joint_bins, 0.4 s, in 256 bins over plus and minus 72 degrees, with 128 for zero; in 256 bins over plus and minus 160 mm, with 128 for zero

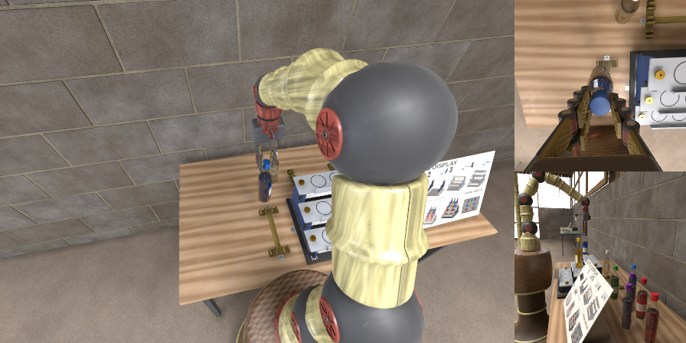R joints 17 -4 25 101 0 58 1, 489 -139 1114, 0 0 -100, -31 -95 -1, 27. Torso joints 229. Base. Camera 43 152 1716, 55 -32 -77, -50 -87 0

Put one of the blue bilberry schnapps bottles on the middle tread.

143 115 128 140 128 129 170 31 129 128 128 128
